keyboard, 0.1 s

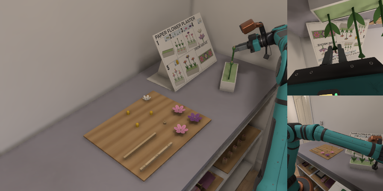R 466 664 1341, -84 45 29, -32 0 -95, 16. Camera 819, -1 58 81, 100 1 0

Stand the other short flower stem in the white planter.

> f2 x6
